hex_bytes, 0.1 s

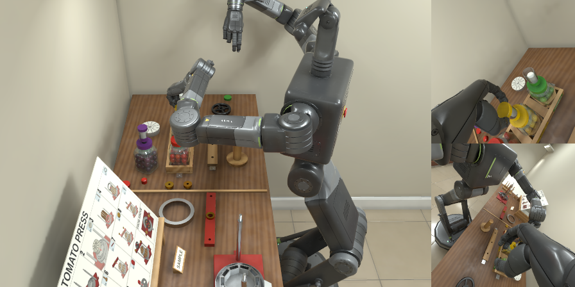R 86 817 1631, -2 100 1, -8 0 -100, 26, tips 15 26 124, 23 67 125, 7 67 125, -10 40 65, -21 39 59. L -139 983 1447, -3 100 0, 91 3 -42, 27, tips 8 -25 124, 23 -65 125, 13 -69 125, -10 -43 56, -22 -42 51. Base. Camera 1191, 0 63 78, 100 0 0

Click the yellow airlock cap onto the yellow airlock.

800800800800800800B94800800800800800800800800800800800800800800800804801807800800800DEE800800800800800800800800800800800800800800800800800800
